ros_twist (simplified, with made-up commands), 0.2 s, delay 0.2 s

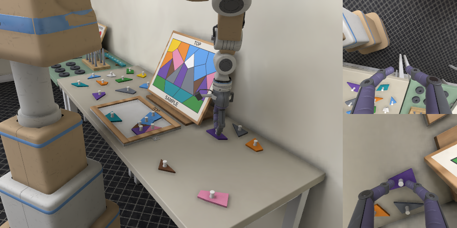R 312 -484 28, -1 0 -100, 87 50 -1, 23, tips 0 -20 146, 0 20 147. L 270 410 171, 0 0 -100, 26 97 0, 25, tips 0 21 146, 0 -21 146. Base. Camera -551 -731 528, 80 39 -45, 45 -89 2

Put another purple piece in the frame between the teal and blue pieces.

right_twist: {linear: {x: 0.001, y: 0.000, z: -0.002}, angular: {x: 0.00, y: 0.00, z: 0.00}}
right_gripper: {position: 0.021}
right_thumb: {thumb_x: 0.000, thumb_y: 0.012, thumb_z: 0.000}
right_index: {index_x: 0.000, index_y: -0.016, index_z: 0.000}
left_twist: {linear: {x: 0.000, y: 0.000, z: 0.000}, angular: {x: 0.00, y: 0.00, z: 0.00}}
left_gripper: {position: 0.025}
left_thumb: {thumb_x: 0.000, thumb_y: 0.000, thumb_z: 0.000}
left_index: {index_x: 0.000, index_y: 0.000, index_z: 0.000}
cmd_vel: {linear: {x: 0.000, y: 0.000}, angular: {z: 0.00}}
